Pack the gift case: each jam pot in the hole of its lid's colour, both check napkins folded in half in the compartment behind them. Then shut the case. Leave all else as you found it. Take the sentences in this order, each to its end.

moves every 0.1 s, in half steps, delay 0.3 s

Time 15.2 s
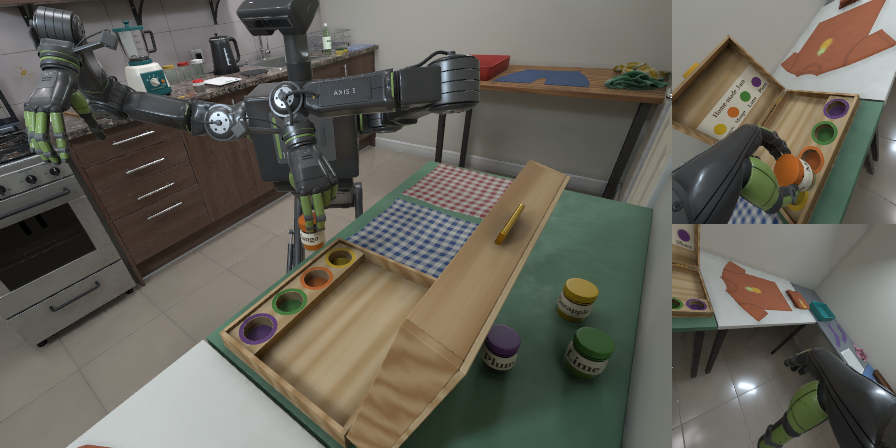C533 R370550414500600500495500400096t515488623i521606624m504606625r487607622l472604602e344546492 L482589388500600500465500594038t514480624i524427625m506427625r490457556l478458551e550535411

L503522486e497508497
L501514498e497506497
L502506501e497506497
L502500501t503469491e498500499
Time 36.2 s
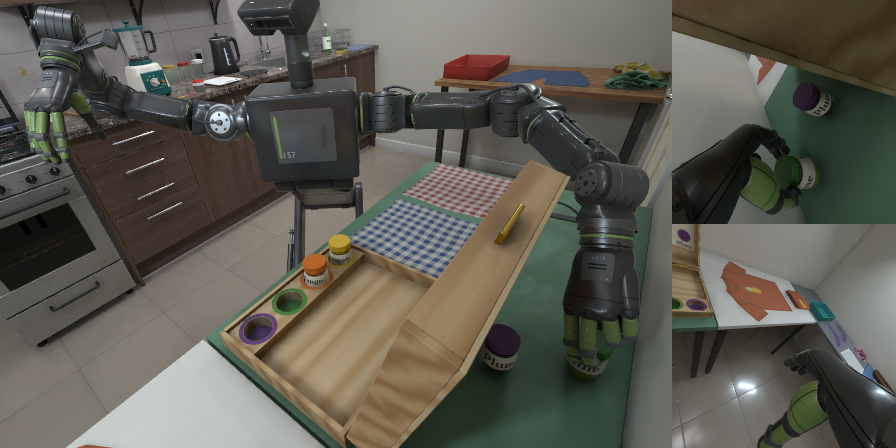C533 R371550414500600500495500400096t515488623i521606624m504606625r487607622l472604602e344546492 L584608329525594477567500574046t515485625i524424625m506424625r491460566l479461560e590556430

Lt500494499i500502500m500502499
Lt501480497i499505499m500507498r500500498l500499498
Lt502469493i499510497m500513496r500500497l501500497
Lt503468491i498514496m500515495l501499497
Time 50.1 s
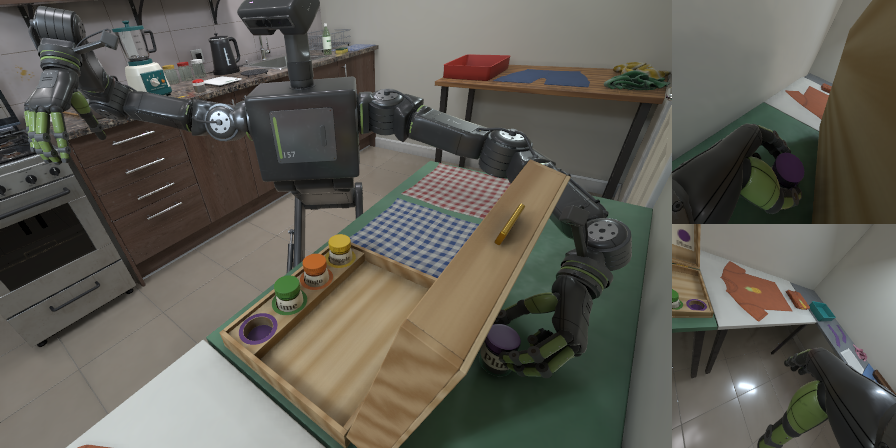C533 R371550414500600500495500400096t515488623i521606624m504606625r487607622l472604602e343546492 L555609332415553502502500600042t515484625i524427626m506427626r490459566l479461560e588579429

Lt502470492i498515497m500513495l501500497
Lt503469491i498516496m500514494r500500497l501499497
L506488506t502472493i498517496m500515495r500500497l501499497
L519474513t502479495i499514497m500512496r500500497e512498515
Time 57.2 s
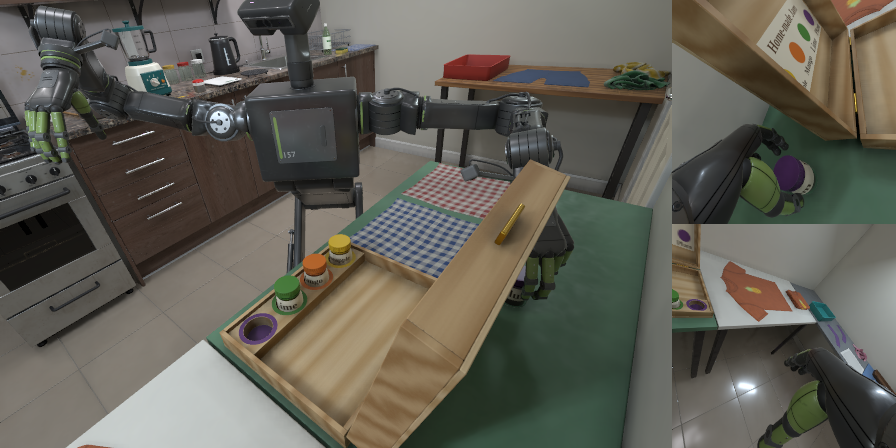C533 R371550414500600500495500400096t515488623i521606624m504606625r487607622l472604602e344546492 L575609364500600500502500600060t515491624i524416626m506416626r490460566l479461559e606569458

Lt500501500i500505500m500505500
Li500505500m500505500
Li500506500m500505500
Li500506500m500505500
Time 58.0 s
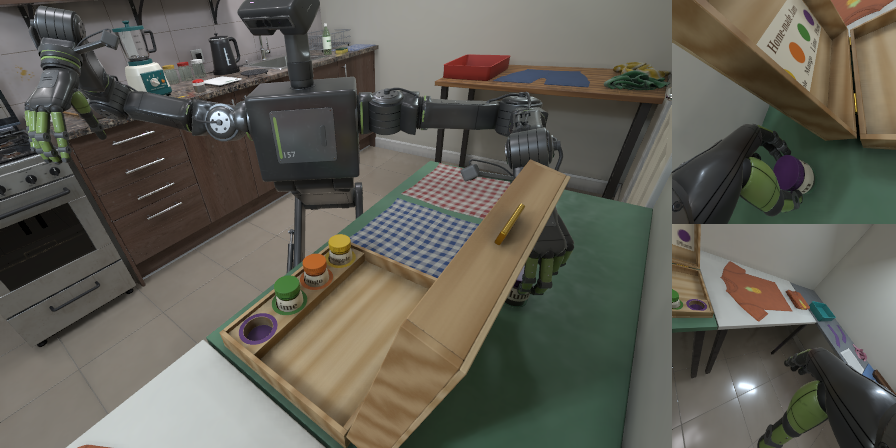C533 R371550414500600500495500400096t515488623i521606624m504606625r487607622l472604602e344546492 L575609364500600500502500600046t515489624i524428626m506429626r490460566l479461559e606569458

L499500502502500501500t501486499i499506498m500504498r500500499l500500499
Lt502473496i498510497m500508496r500500497l501500498
L500498500t502469494i498513496m500510495l501500497
L499494502i498514496m500512495r500500497
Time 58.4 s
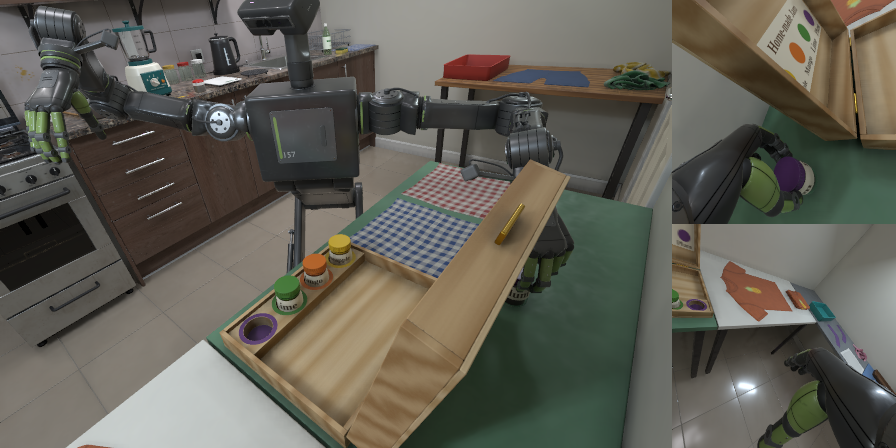C533 R371550414500600500495500400096t515488623i521606624m504606625r487607622l472604602e344546492 L575608364500600500502500600042t515490624i524432626m506434626r490460566l479461559e605569458

L497478509t502470493i498517495m499514494r500500497l501500497
L490456522t502469493r500500497
L476442543t502467492i498518495m499515494r500500497l500500498
L462436561500498500500t503466491m500515494r500500497l500500498
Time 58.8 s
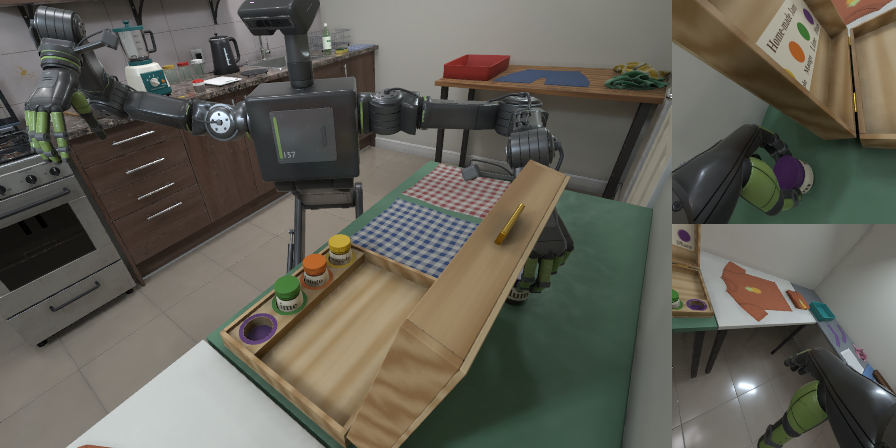C533 R371550414500600500495500400096t515488623i521606624m504606625r487607622l472604602e344546492 L575608364500600501502499600039t515486624i524432626m506433625r490460562l479461556e606568458

L446438568l500499498
L435446564500498500500r499499498
L416460538500498500500
L403472510502498501500i497518494l500499499
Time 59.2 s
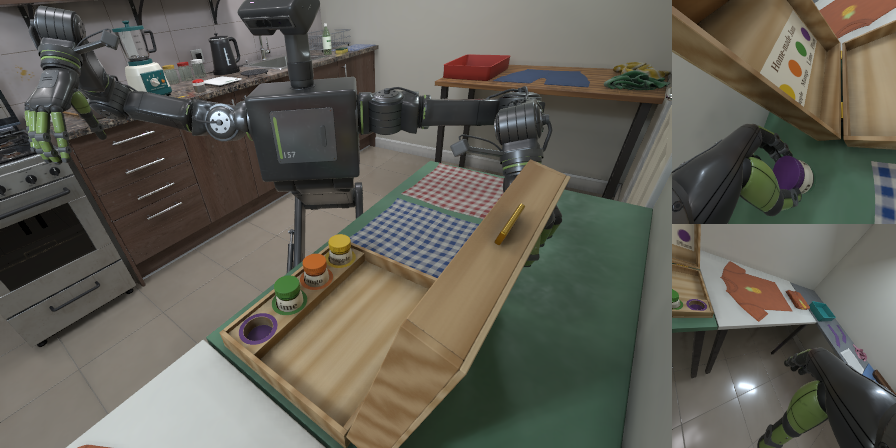C533 R371550414500600500495500400096t515488623i521606624m504606625r487607622l472604602e344546492 L569596374500600500501500600038t515486624i525433626m506433625r491460559l479461553e607566463

L397486480502498501500r500499499e467492408
L397494461e458490398
L398498453
L400500452501498503500r500499499l500499499
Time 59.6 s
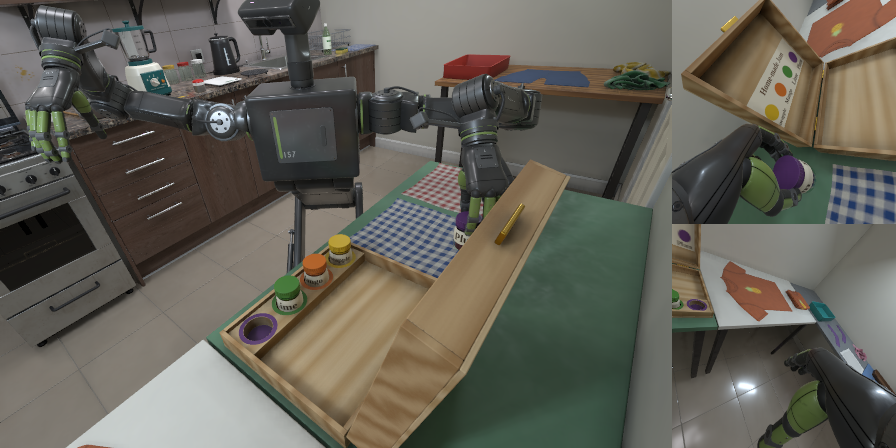C533 R371550414500600500495500400096t515488623i521606624m504606625r487607622l472604602e344546492 L551589381500600500499500600038t515486624i525433626m506433625r490459557l479459552e603565451

L402498453
L402498454
L402498454498500499500
L403500455498498499500e420488431
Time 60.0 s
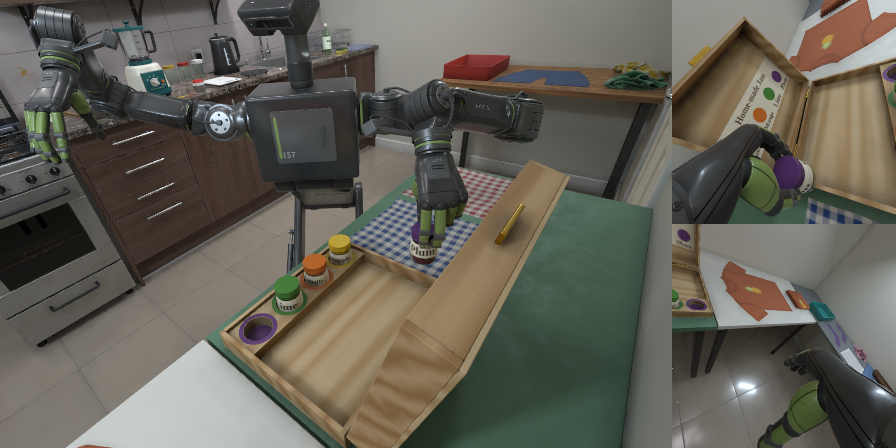C533 R370550414500600500495500400096t515488623i521606624m504606625r487607622l472604602e344546492 L529589371500600501498499600038t515486624i525433626m506433625r490458556l478459551e590564430

L403500455
L403498455
L403498455
L405498456499498502500
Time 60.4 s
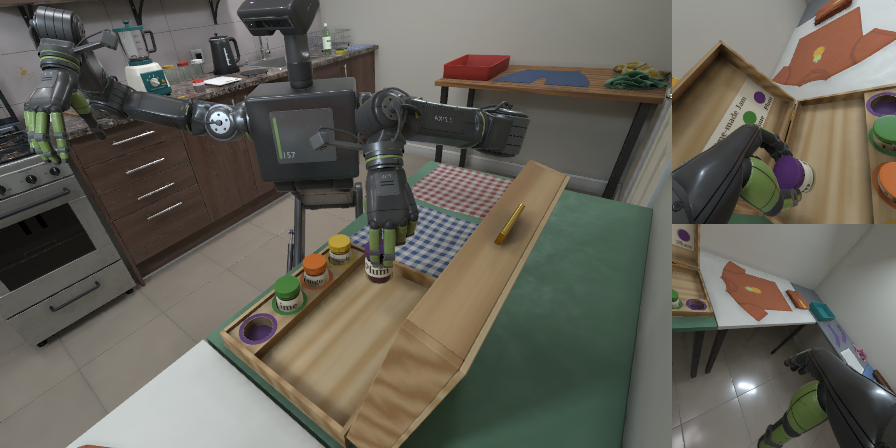C533 R370550414500600500495500400096t515488623i521606624m504606625r487607622l472604602e344546492 L508589361500600500497500600038t515486624i525433626m506433625r490458556l478458551e572562414

L405498456
L405498458e397488472
L406502465498498499500e399488481
L413508477e407494488
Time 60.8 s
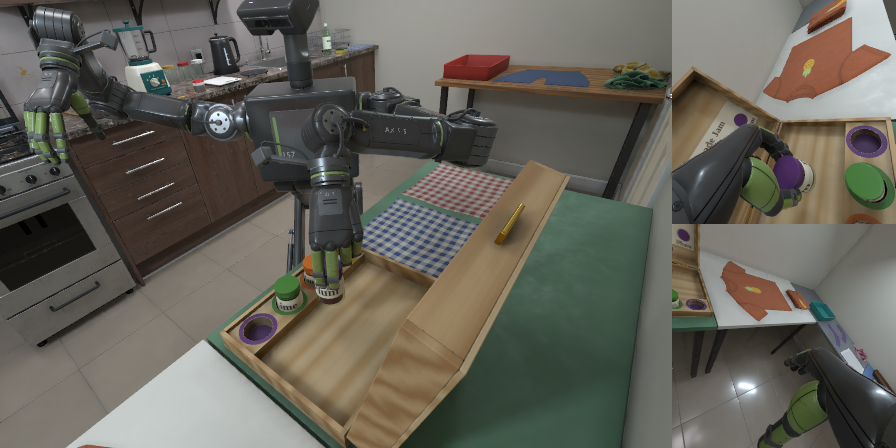C533 R370550414500600500495500400096t515488623i521606624m504606625r487607622l472604602e344546492 L486590351500600501496499600038t515486624i525433626m506433625r490458556l478458551e551561405

L428518500e432504495
L445522517t505466492r500499500e456508499
L466522524
L480514520
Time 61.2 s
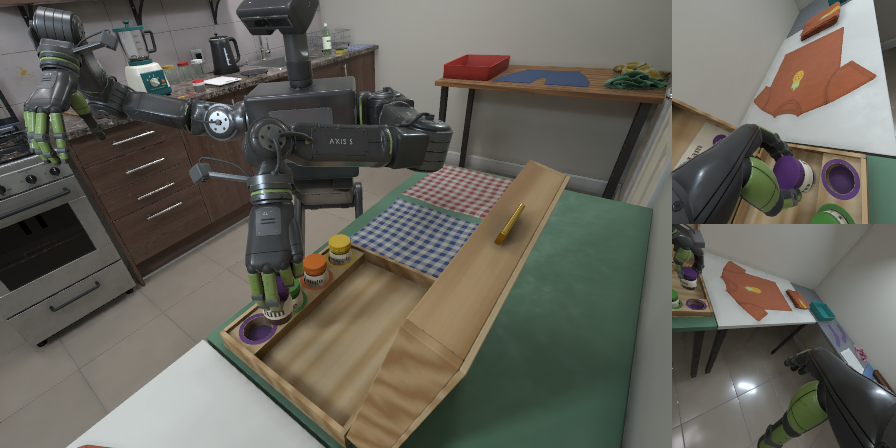C533 R370550414500600500495500400096t515488623i521606624m504606625r487607622l472604602e344546492 L466591344500600501495499600038t515486624i525433626m506433625r490458556l478458551e532559402

L491508514
L495506509
hold
hold
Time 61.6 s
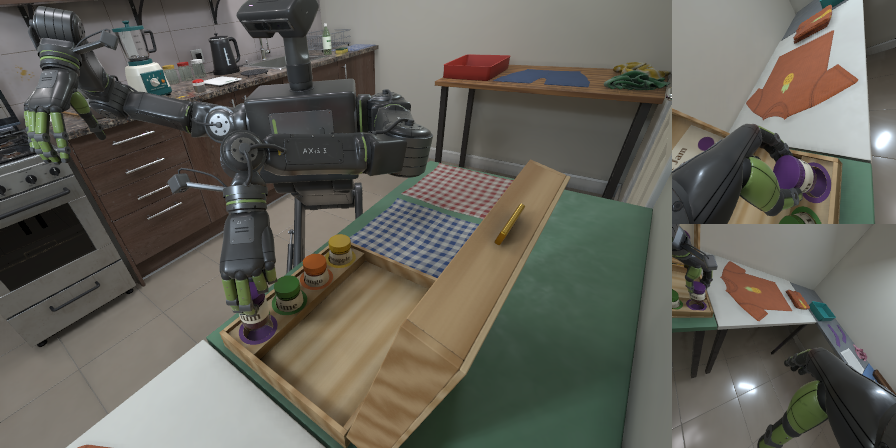C533 R370550414500600500495500400096t515488623i521606624m504606625r487607622l472604602e344546493 L459596348500600500495500600038t516486624i525433626m506434625r490457556l478458551e528561402

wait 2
Lt502466491m499514495
L503494503
L505494504
hold
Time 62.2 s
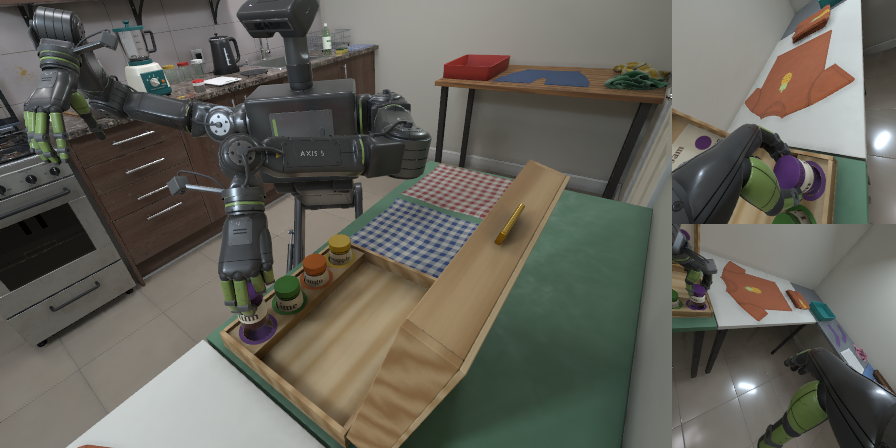C533 R370550414500600500495500400096t515488623i521606624m504606625r487607622l472604602e344546493 L458597349500600500495500600038t516486624i525433626m506434625r490457556l478458551e528562402

hold
hold
L502508501
L504518499
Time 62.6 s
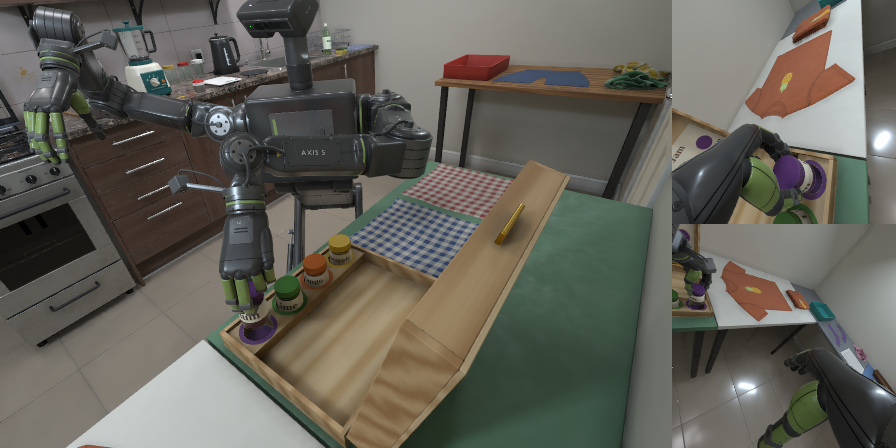C533 R370550414500600500495500400096t515488623i521606624m504606625r487607622l472604602e344546493 L459596349500600500495500600037t515486624i525433626m505434625r490457556l478458551e528562402

L504524499
L504520501
L501520503
L501518503
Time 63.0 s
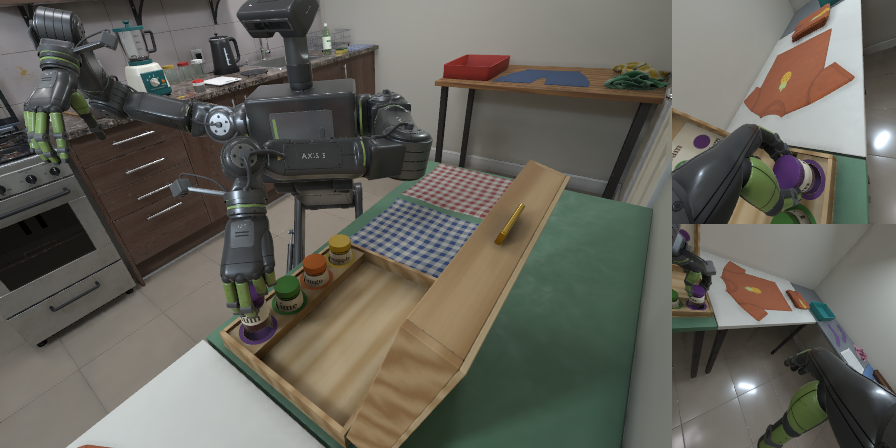C533 R370550414500600500495500400096t515488623i521606624m504606625r487607622l472604602e344546493 L459599348500600500495500600037t515486624i525433626m505434625r490457556l478458551e529564402

L502518501
L504520499
L504510499
hold
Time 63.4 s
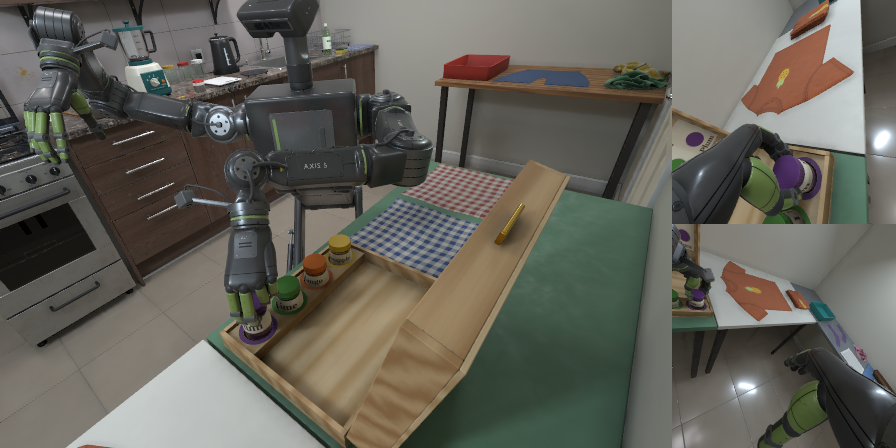C533 R370550414500600500495500400096t515488623i521606624m504606625r487607622l472604602e344546493 L459604349500600500495500600037t515486624i525434626m505435625r490457556l478458551e529566402

hold
L501502503
L502506501
L502504501
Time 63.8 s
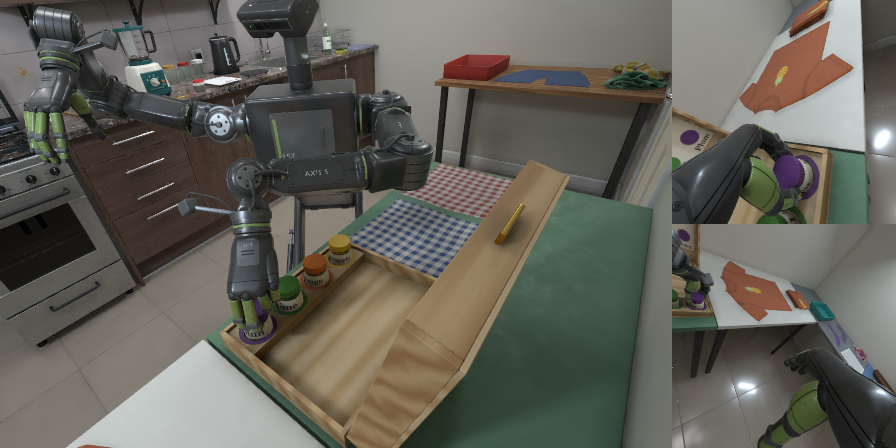C533 R370550414500600500495500400096t515488623i521606624m504606625r487607622l472604602e344546493 L459606348500600500495500600037t515486624i525434626m505434625r490457556l478458551e529567402

hold
hold
L504504501t501483498i498509498m501507498
Lt500501500i500501500m500501500
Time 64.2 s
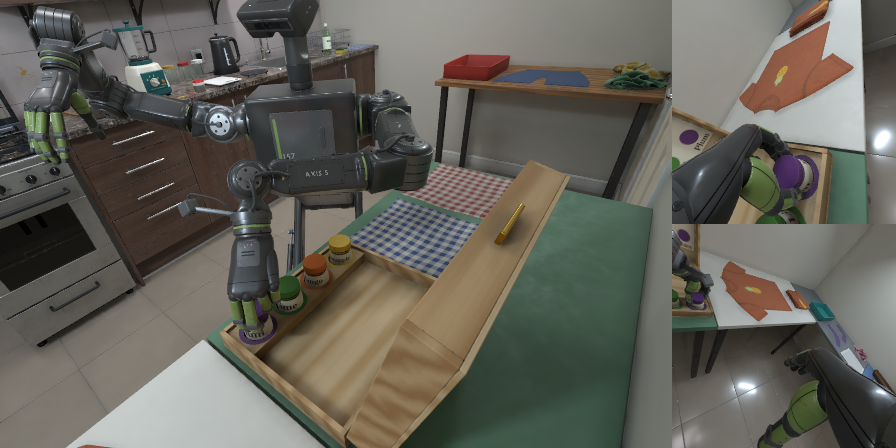C533 R370550414500600500495500400096t515488623i521606624m504606625r487607622l472604602e344546493 L459607348500600500495500600037t515486624i525434626m505434625r490457556l478458551e529568402

Lt500502500i500498500m500498500
L501504503t500503500i500496500m499496500
Lt500507499i500486499m500486499r500501502l500501501
Lt500509500i500479499m500481500r500500504l501503503
Lt500503500i499484499m501486500r500501504l501502505
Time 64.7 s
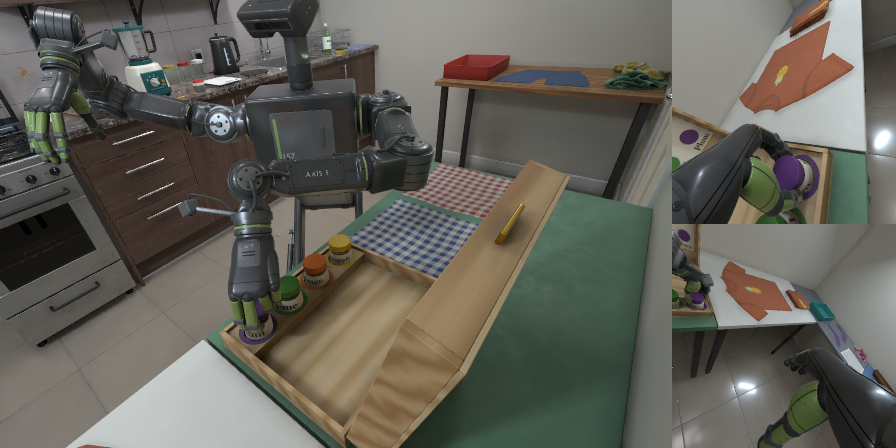C533 R370550414500600500495500400096t515488623i521606624m504606625r487607622l472604602e344546493 L459607348500600500495500600041t515488624i525432626m505433626r490457556l478458551e530568402

Lt500499500i499494500r500503504
Lt500497500i499502500r500502504l500500502
Lt500498500r500502503l500500502
L502488501r500500502
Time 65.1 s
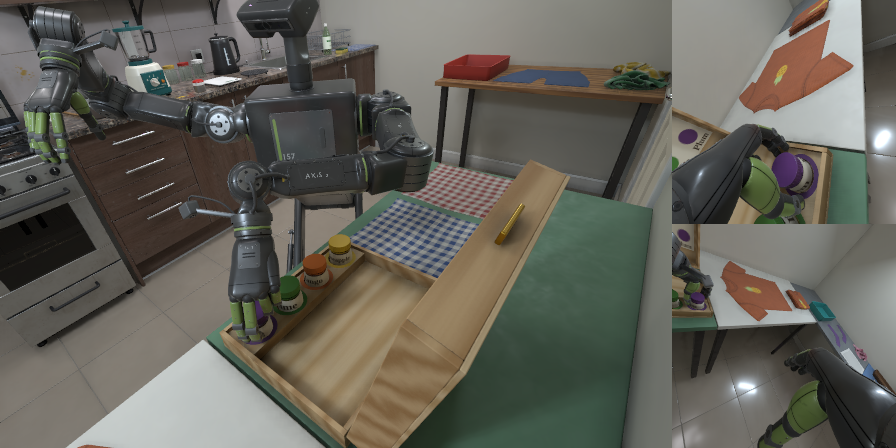C533 R370550414500600500495500400096t515488623i521606624m504606625r487607622l472604602e344546493 L459608348500600500495500600066t515495624i524412625m506415625r490458560l479461555e529568402

L502470501r500500502l500500502
L506450500l500500502
L513436494r500500502
L517440489l500500502e501462503
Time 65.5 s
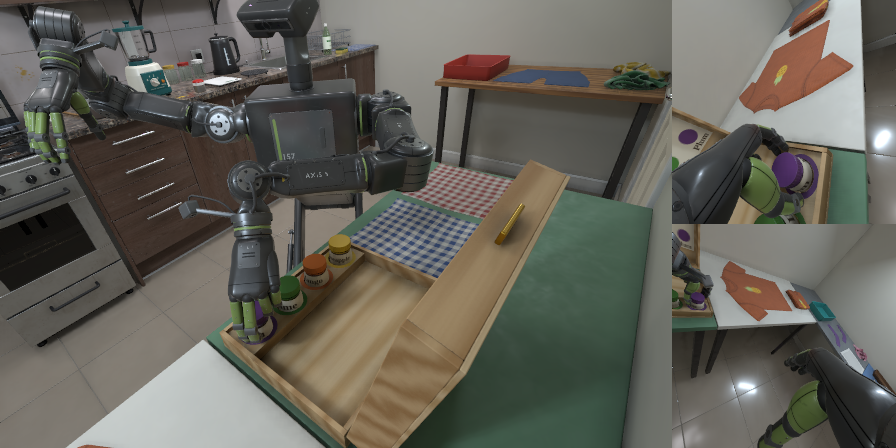C533 R370550414500600500495500400096t515488623i521606624m504606625r487607622l472604602e344546493 L459606348500600500495500600063t515492624i524415625m506415625r490460564l479461557e529567402

L514454490
L510472495
L507486498
hold
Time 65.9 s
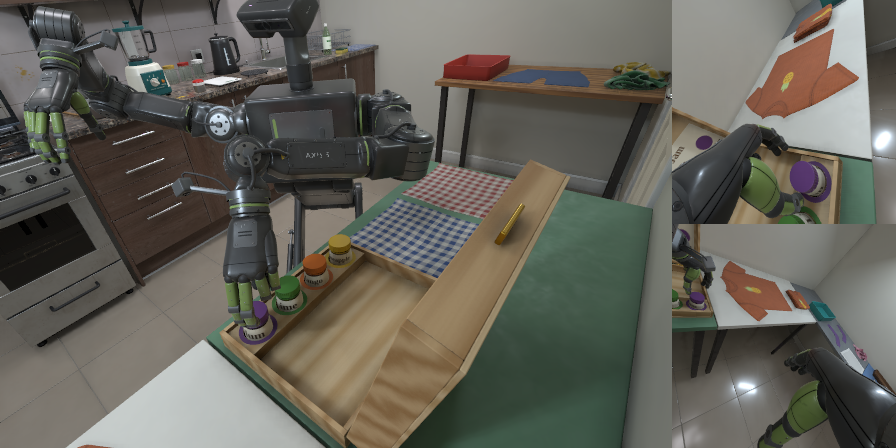C533 R370550414500600500495500400096t515488623i521606624m504606625r487607622l472604602e344546493 L461595347500600500495500600063t515492624i524415625m506415625r490460566l478461559e530560402

hold
L501498503
hold
hold
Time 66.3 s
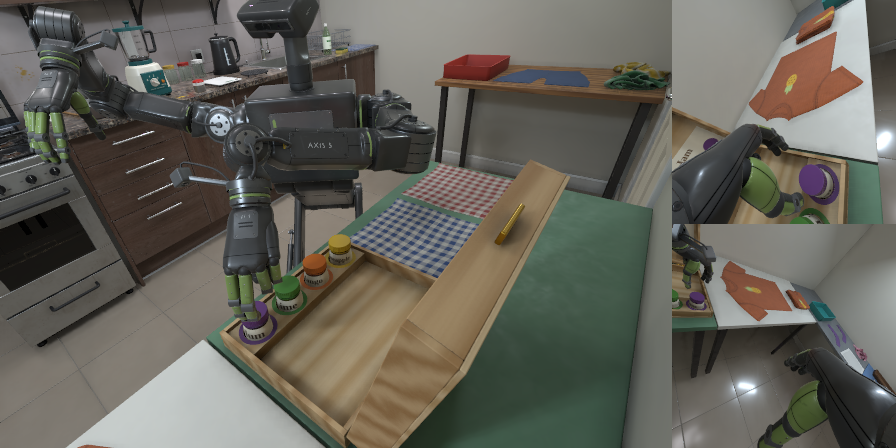C533 R370550414500600500495500400096t515488623i521606624m504606625r487607622l472604602e344546493 L462592346500600500495500600063t515492624i524415625m506415625r490460566l478461560e530559402

L501498503
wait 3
B500500502
B498500509
B496499520
B493499530
B491498539
B489498548
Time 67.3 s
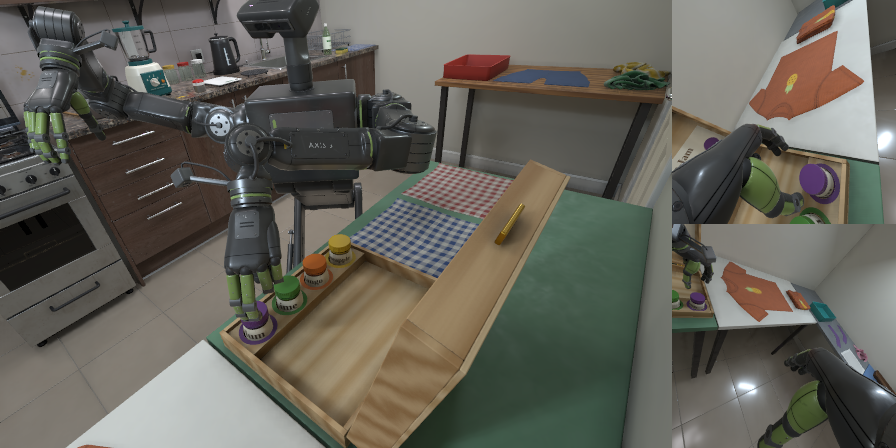C533 R372550412500600500497500400096t515488623i521606624m504606625r487607622l472604602e344546490 L464592346500600500493500600063t515492624i524415625m506415625r490460566l478461560e532559404

B488498557
B487498564
B485497570
B484496574
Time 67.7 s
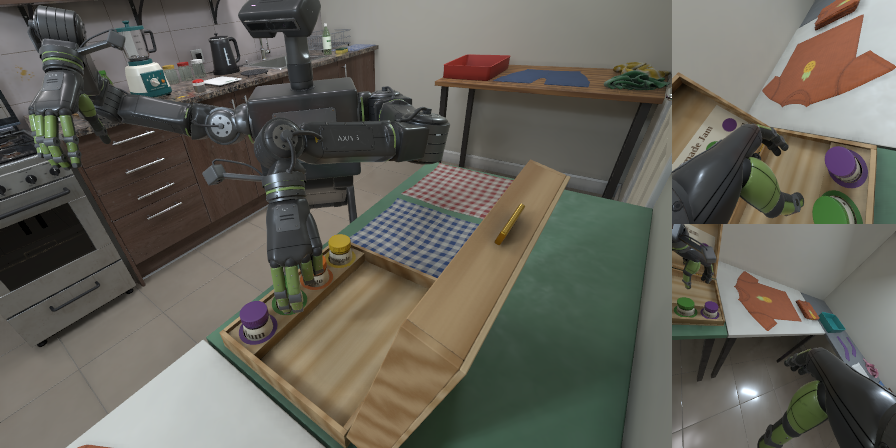C533 R382550404500600500509500400096t515488623i521606624m504606625r487607622l472604602e345546476 L482592350500600500481500598063t515492624i524415625m506415625r490460566l478461560e544559418

B483496578
B483496580
B483496581
B483496580
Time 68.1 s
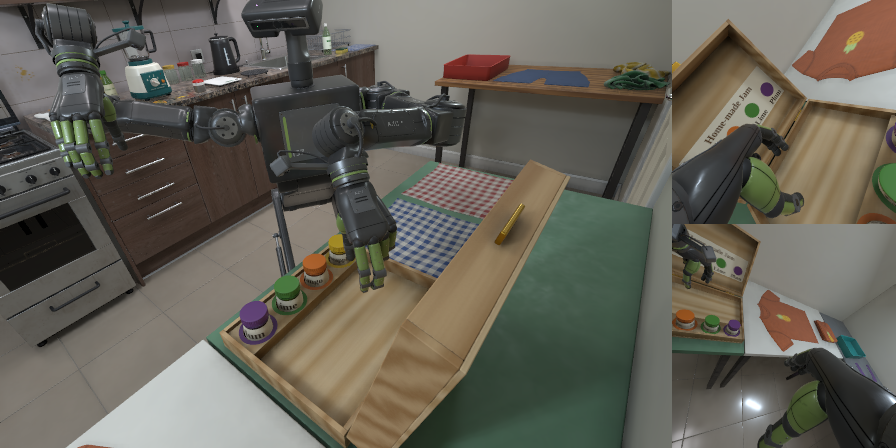C533 R402550393500600500530500405096t515488623i521606624m504606625r487607622l472604602e351546455 L512592361500600500460500592063t515492624i524415625m506414625r490460566l478461560e557559441

B483497578
B484497575
B485497570
B486497564
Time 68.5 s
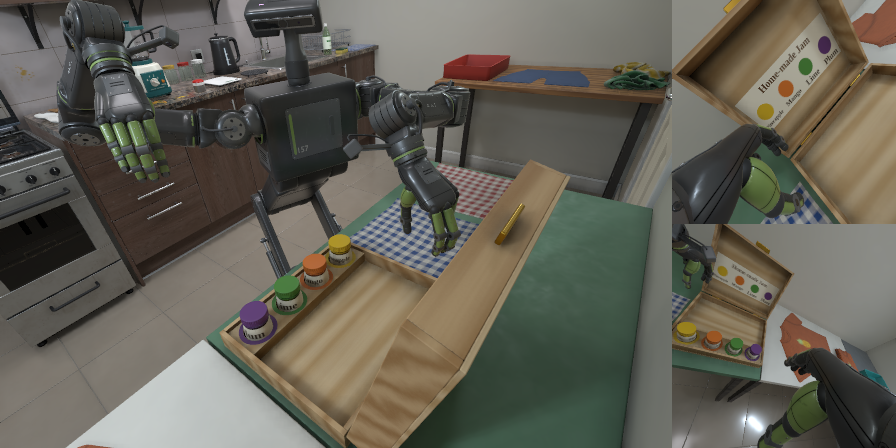C533 R427550385500600500552500415096t515488623i521606624m504606625r487607622l472604602e362546434 L541592381500600500440500580063t515492624i524415625m506415625r490460566l478461560e566559470

B488497558
L499498502 B490498550
B491498541
B493499532
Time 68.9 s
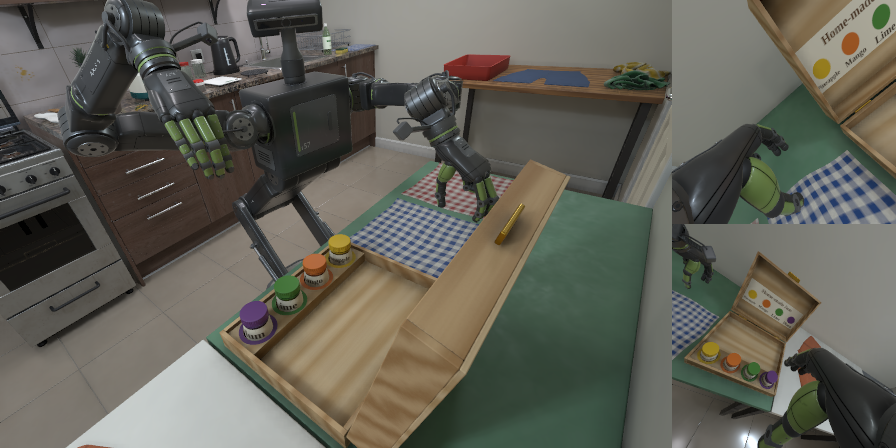C533 R449550384500600500569500427096t515488623i521606624m504606625r487607622l472604602e375546419 L561592404500600500425500566063t515492624i524415625m506415625r490460566l478461560e567559494

B495499522
B498500512
hold
hold
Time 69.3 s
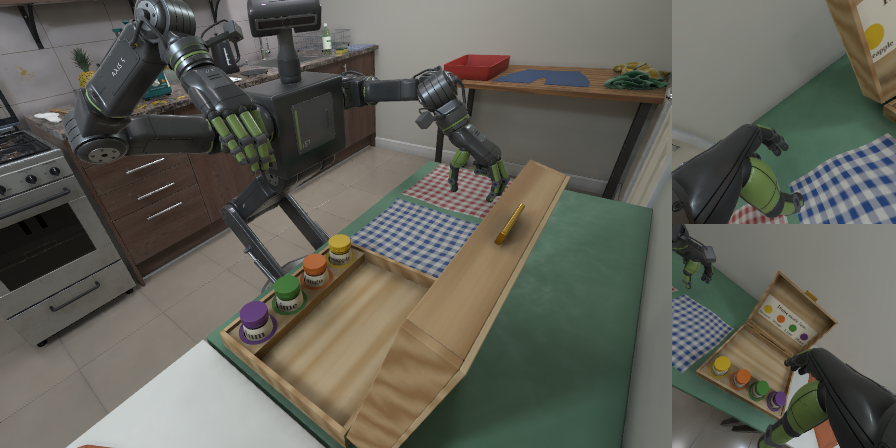C533 R461550385500600500577500436096t515488623i521606624m504606625r487607622l472604602e383546412 L570592418500600500417500556063t515492624i524415625m506415625r490460566l478461560e567559506

hold
hold
hold
Li500499500m500501500
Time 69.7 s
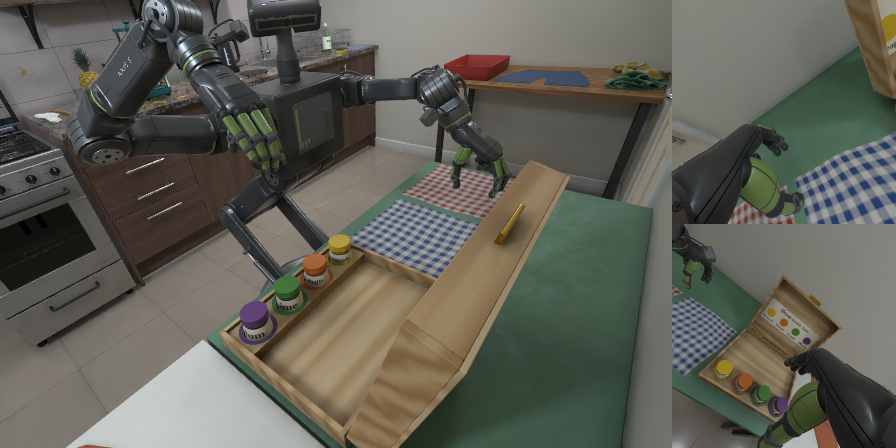C533 R463550385500600500577500437096t515488623i521606624m504606625r487607622l472604602e383546411 L571592419500600500417500555063t515492624i524415625m506415625r490460566l478461560e567559507

Lt500504501i498494501m499512496
Lt500512501i495487501m499533479
Lt500517499i494483499m500538461
Lt500515498i494487498m501525457
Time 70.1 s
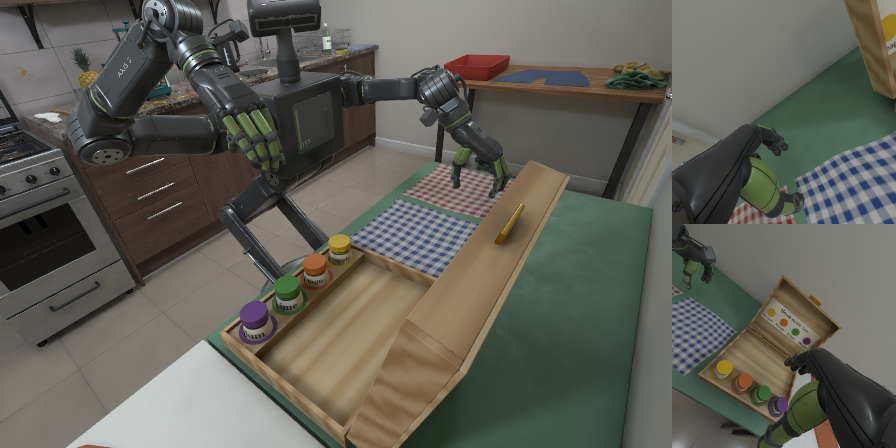C533 R462550386500600500577500437096t515488623i521606624m504606625r487607622l472604602e383546411 L571592419500600500417500555063t515492624i523414625m506415625r490460566l478461560e567559507

Lm501509472
Lm501502488
Lm500501496
hold
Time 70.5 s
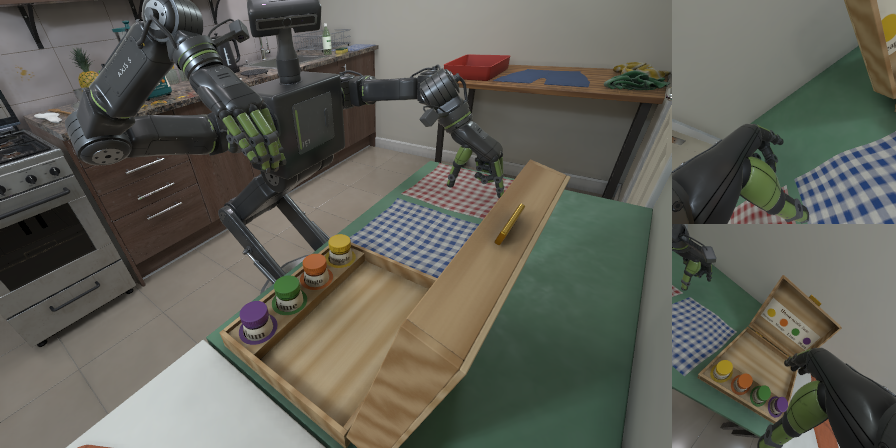C533 R462550386500600500577500437096t515488623i521606624m504606625r487607622l472604602e383546411 L571592419500600500417500555070t515510624i517396624m506455582r490460566l478461560e567559507

Rm500499500
Ri498500500m500485500r500492501l500499501
Ri496500500m500453485r500462496l502480507
Ri495500500m501445465r502437471l505448498
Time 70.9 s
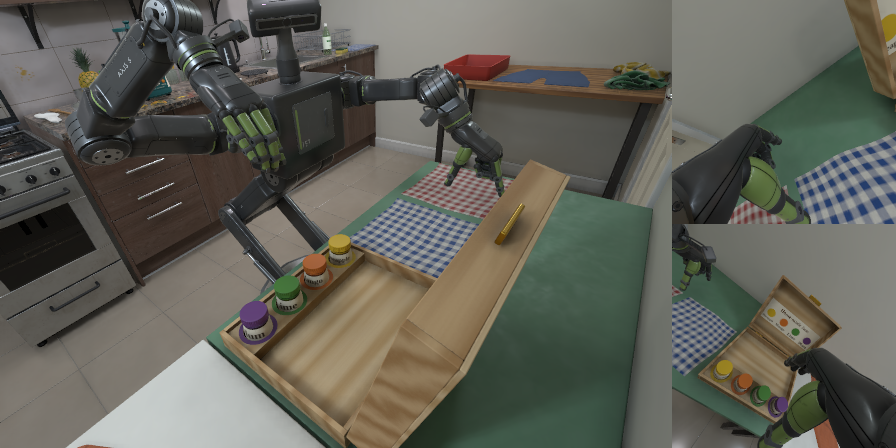C533 R462550386500600500577500437096t515488623i521606624m504606625r487607622l472604602e383546411 L571592419500600500417500555071t515512623i516396624m506457575r490460566l478461560e567559507

Rm502459453r502447450l507438471
Ri498500500m502483465r502475452l505460452
Rl502487464
Rm501499495l500500483
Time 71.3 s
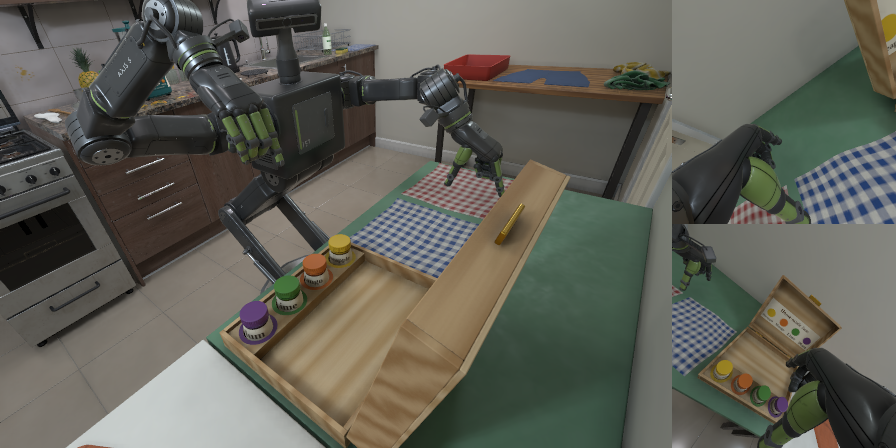C533 R462550386500600500577500437073t515488623i516604624m505548592r489544594l477551599e383546411 L571592419500600500417500555071t515512623i516396624m506457574r490460566l478461560e567559507

hold
Rm500500499r501500498l500501497
Rl501501499e492488512
Rr500500499l501501499e486478521
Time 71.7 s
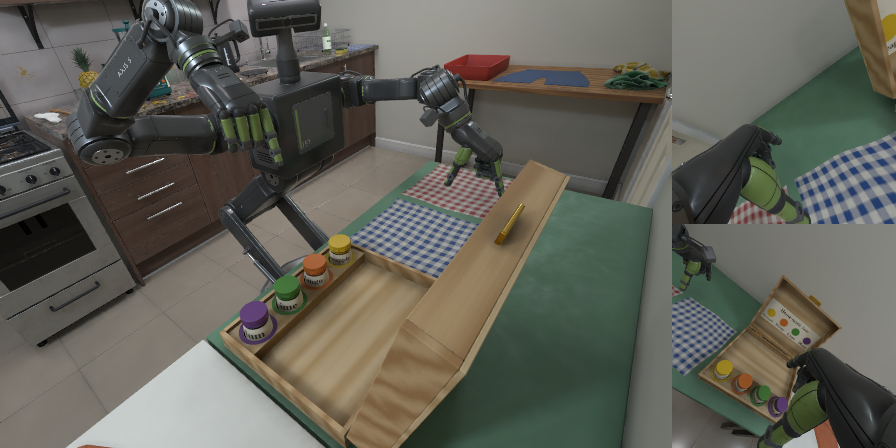C533 R462550386500600500577500437072t515488623i515605624m506544575r490540567l478538561e383546411 L571592419500600500417500555071t515512623i516396624m506457574r490460566l478461560e567559507

Re488476523
Re489476524
R502510505t500511501i500489501e490488518 L503498510t500489501i500512501
R505530510t500512501 L507500522500502500500
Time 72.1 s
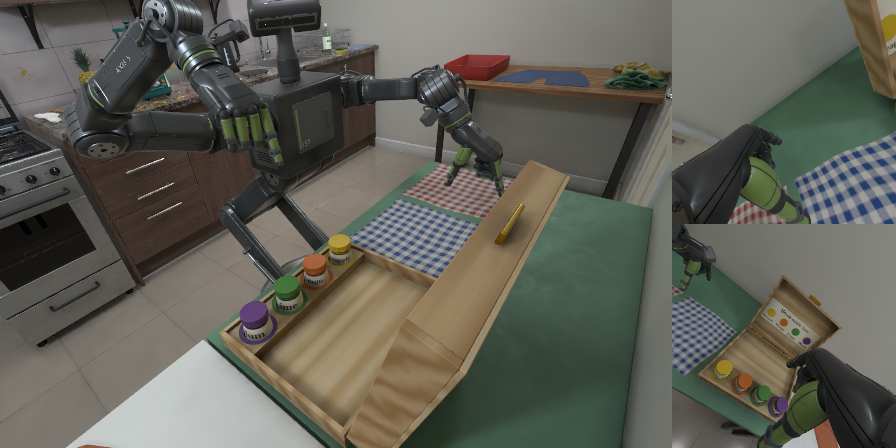C533 R462550386500600500577500437072t515488623i515606624m506544574r490540566l479539560e381542415 L571592419500600500417500555071t515512623i516396624m506457574r490460566l478461560e567559507

R509556516t500514501i500487501 L511504529500504500500t500486501i500513500
R512580519t500512500 L512504532500506500500t500488500i500503500
R518592521t500506500i500494500e502584471 L514504539500506500500t500489501i500510501m500500499r500499499l501500499
R527594526500498500500t500505500i500495500 L517506547500508500500t500496500i500504500m501500500r499500500l501500500
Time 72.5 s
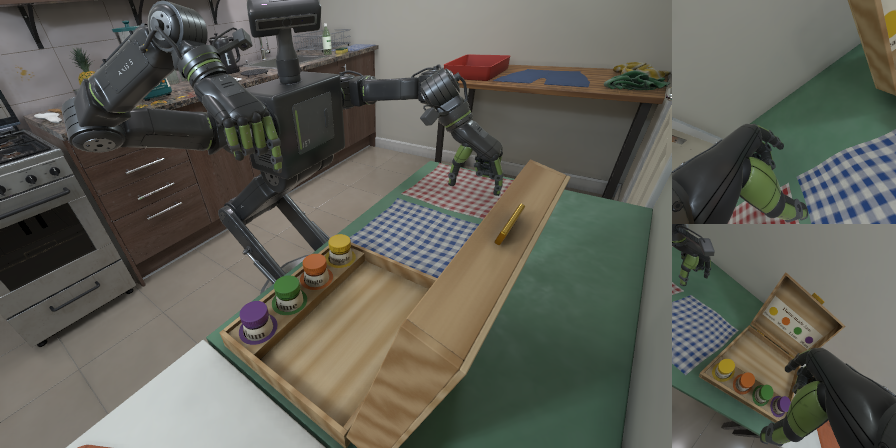C533 R463557387500600500577500437054t515500624i515593625m506544574r490540566l479539560e379545415 L573593423500600500417500557053t515500624i516409626m506457574r490460566l478461560e569560510

R532590535t500501500i499500500 L519506554499508502500t500489500i500511500m500500499r500500499l500500499
R540584542500498500500t500509500i500493500m500500499r500500499l500500499 L520506556499508502500t499500499i499499499m500500501r500500501l500500501
R553574547500496500500t500501500i500498500m499500500r501500500l500499500 L520508556500508500500t500502500l500501500
R567562549500496500500t500507500i500492500m500500499r500500499l500500499e581596427 L521508554500508500500t500505500l501500500e517506559
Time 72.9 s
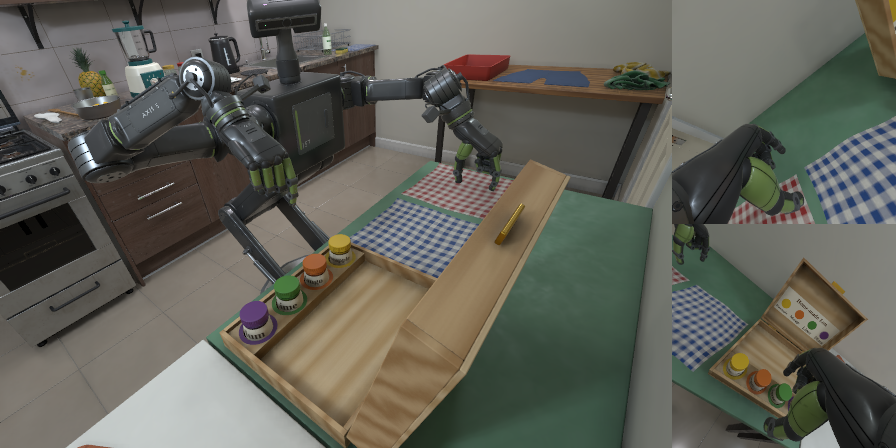C533 R469577392500600500578500437043t515508624i515587625m506544574r490540566l479539560e379556413 L576595432500600500421500561038t515490625i516417626m507457574r490460566l479461559e575563520

R575546552500496500500t500497500i500502500m500500501r500500501l500500501e621622418 L522508552502508501500e517504559
R584530555500494500500t500497500e646608429 L523508555502508501500e517508561
R589518561498494499500 L524510559500510500500m500500499e513510564
R590510564498494499500e646540465 L523508561500510500500
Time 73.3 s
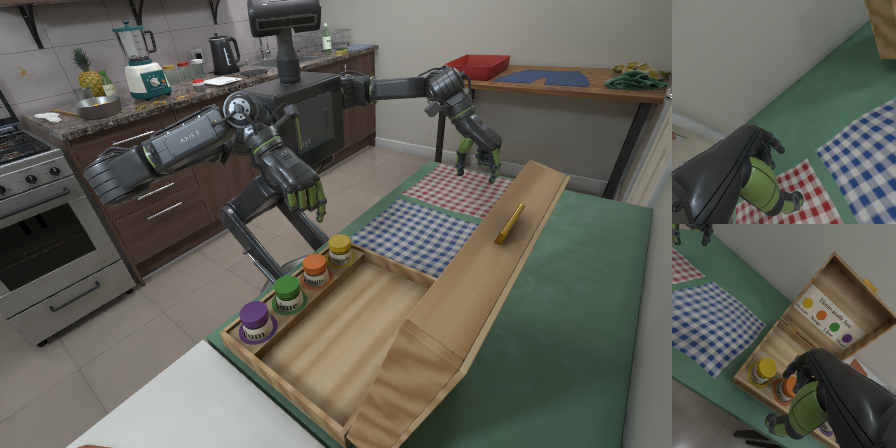C533 R482592402500600501579500439035t515513625i515582626m506544574r490540565l479539559e394573400 L581596443500600500424500566041t515491625i515415625m506457575r490460566l479461560e579565533

R590508564500494500500l500500499e627504477 L522506559500508500500
R589510561500494500500e619486489 L520506558499508502500
R589512559500494500500e612484495 L520508556499508502500
R589512559500494500500e604478501 L522508557500508500500
